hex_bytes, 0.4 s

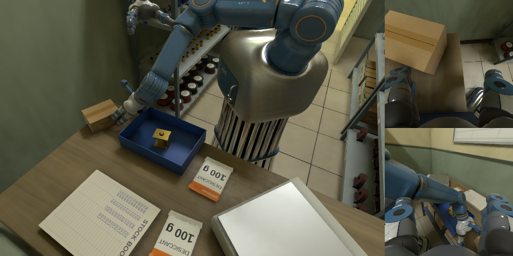R -133 321 774, 37 17 -91, -92 -5 -39, 115, tips 0 -72 116, 15 70 117, -15 70 117. L -233 610 661, -56 77 31, 49 0 87, 115, tips 0 72 116, 15 -71 117, -16 -70 117. Camera 660, 2 74 68, 100 -3 0

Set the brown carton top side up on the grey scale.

80080080080080080000080080080080080080080080080084C807767800800800000800800800800800800800800800
